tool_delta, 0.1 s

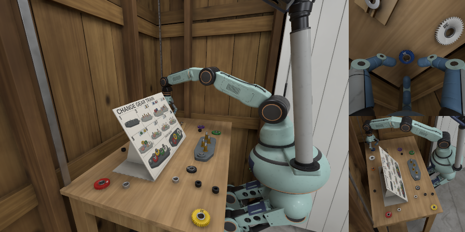R -59 353 1195, -1 100 0, -100 0 8, 49, tips 0 -33 133, 28 16 133, -28 16 133. Base. Camera 404, -1 29 96, 100 2 0

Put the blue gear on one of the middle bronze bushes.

R499499520500500500499t500500500i500500500m500500500
